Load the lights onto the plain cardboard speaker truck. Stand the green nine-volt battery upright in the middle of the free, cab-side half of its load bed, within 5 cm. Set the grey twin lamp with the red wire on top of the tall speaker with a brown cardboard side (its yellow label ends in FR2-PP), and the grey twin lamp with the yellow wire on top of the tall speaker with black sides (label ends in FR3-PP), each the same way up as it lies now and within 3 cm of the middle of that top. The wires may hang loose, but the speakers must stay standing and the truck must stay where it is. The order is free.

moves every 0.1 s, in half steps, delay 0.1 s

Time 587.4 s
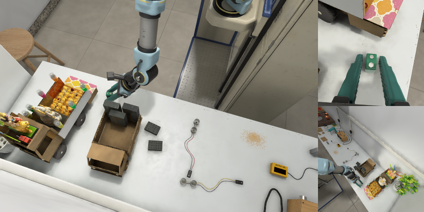C566 R448703351435576502503500600021e505576390

hold
R502494500
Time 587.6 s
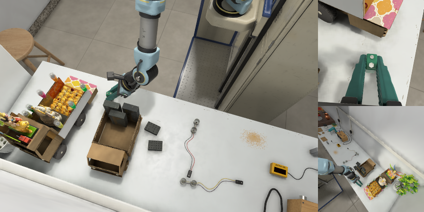C566 R448703351435576502503500600017e505576390

R502476500500500500494
R502450498
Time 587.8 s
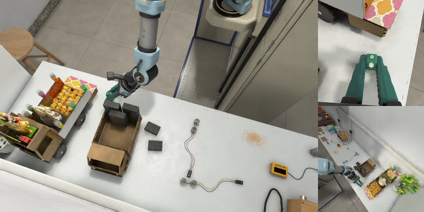C566 R448702351435576502503500600017e506574391

R504422492e531450525
R506404488500502500500e539444528
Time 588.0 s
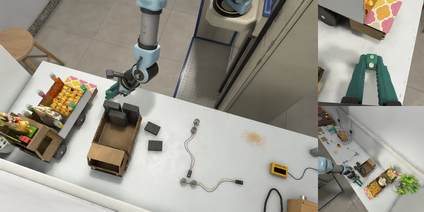C566 R448695350435576502503500600016e509569393

R509396484500504500500e545442526
R511394480e547446526
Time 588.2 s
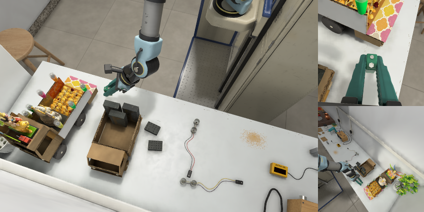C566 R449684349435576503504500600016e514562396

R513394476500502502500e545454524
R513396472500504502500
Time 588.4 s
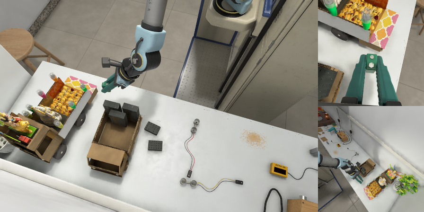C566 R450673346435576503505500600016e520557399

R519404463
R526414449502502500500
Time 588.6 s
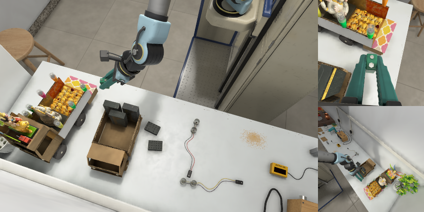C566 R452662343434575504506500600016e524553401

R535436431502502502500
R541460416500504502500
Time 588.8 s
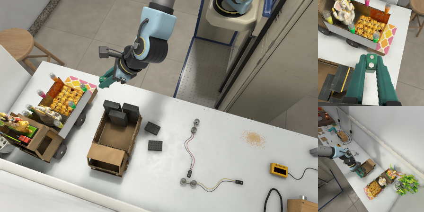C566 R455653336434575505507499600016e527553399

R544486410
R546504408500502502500
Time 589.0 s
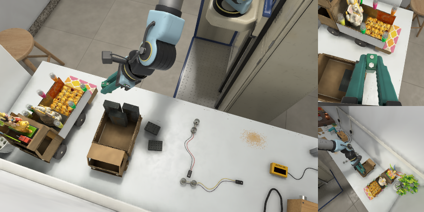C566 R460650327434575506508499600016e527555393

R543526414
R539542421500502502500
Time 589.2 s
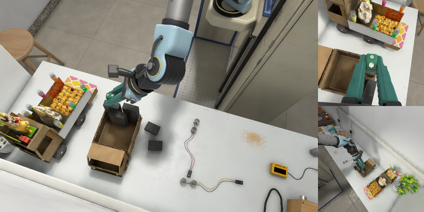C566 R465651316434574507509499600016e527560385

R528544439e492548446
R520536459
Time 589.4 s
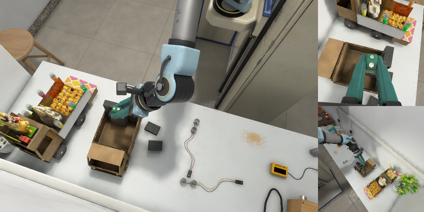C566 R469657308433574507510499600016e526566379

R511518480
hold
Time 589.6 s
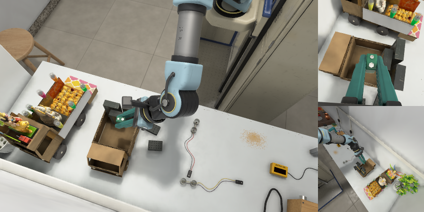C566 R470660305433574507510499600016e526568376

R500498502
hold
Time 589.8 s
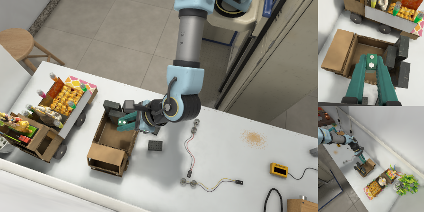C566 R470660304433574507510499600016e526568376

hold
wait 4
R490516500
